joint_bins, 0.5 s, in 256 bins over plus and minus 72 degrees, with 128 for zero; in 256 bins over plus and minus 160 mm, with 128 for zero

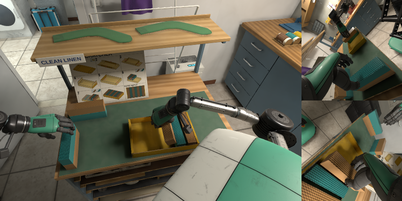R joints 76 44 -69 113 70 -78 -26, 474 -88 984, 30 -33 -89, 12 94 -31, 37, tips 15 18 124, 21 70 125, 4 70 125, -12 70 122, -27 66 109. L joints 73 65 -59 71 125 -86 -94, 523 350 1022, 22 -18 -96, 8 98 -17, 64, tips 15 -7 125, 21 -86 125, 4 -86 125, -13 -87 122, -27 -89 109. Torso joints 279. Base. Camera 59 113 1643, 64 -21 -74, -30 -95 1

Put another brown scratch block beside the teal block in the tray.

124 129 126 130 124 131 129 59 128 128 128 128 128 128 128 128 128 128 128 128 128 128 128 128 128 128 128 128 128 128 170 128 128 128 128 128 128 128 128 128 128 128 128 128 128 128 128 128 128 128
